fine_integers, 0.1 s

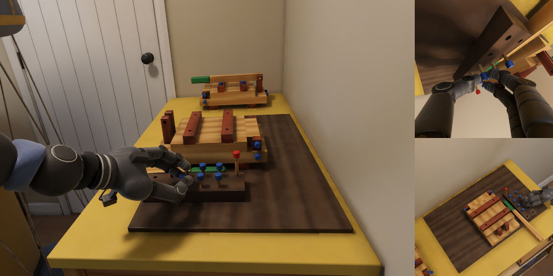R 614 -447 79, 71 53 -47, -32 83 46, 9, tips 0 -17 177, 15 17 178, -15 11 178. Base. Camera 605 -980 394, 12 91 -40, 98 -17 -8
61436,-44698,7949,-1016,21359,7225,881,0,-1701,17677,1517,1725,17784,-1517,1135,17784,0,0,0

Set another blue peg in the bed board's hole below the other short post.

61441,-44759,8479,-1017,21358,7225,706,0,-1716,17679,1517,1689,17751,-1517,735,17784,-1,2,1
